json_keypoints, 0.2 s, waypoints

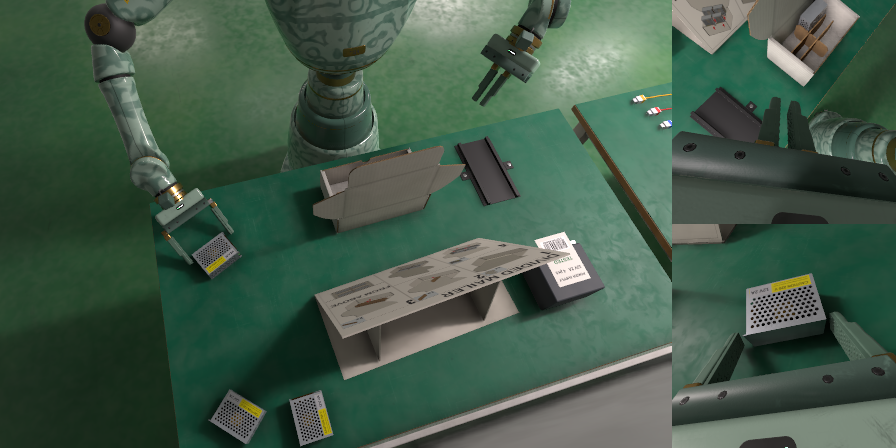R 507 -453 819, 75 37 -55, 45 -89 1, 104. L 408 214 1012, 33 -58 -74, -87 -50 0, 10. Base. Camera 946 -296 1737, -41 14 -90, 27 96 3
{"right": {"points": [417.1, -497.5, 884.9, 479.3, -397.5, 818.8, 535.0, -507.9, 820.1]}, "left": {"points": [368.2, 284.2, 1101.3, 394.9, 206.5, 1012.5, 421.3, 221.6, 1012.5]}, "base": [0.0, 0.0, 0.000]}

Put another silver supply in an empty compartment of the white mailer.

{"right": {"points": [416.0, -497.7, 885.4, 485.9, -413.0, 819.5, 526.3, -493.0, 820.4]}, "left": {"points": [368.2, 284.3, 1101.1, 394.9, 206.6, 1012.4, 421.3, 221.7, 1012.4]}}
